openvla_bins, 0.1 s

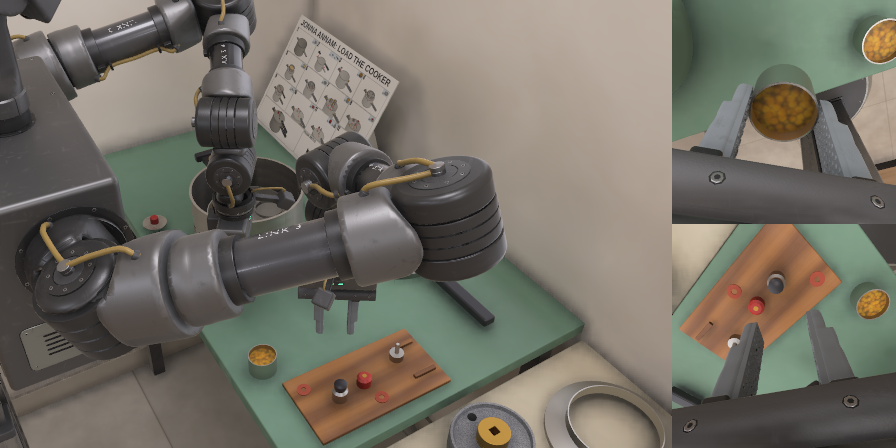R -1 151 1083, -3 78 62, -100 -3 -1, 35. L -170 72 1250, -3 78 62, -3 62 -78, 49. Base. Camera 988, 3 -78 -62

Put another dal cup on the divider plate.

128 128 128 128 128 128 82 128 108 133 128 126 127 100 128 128 128
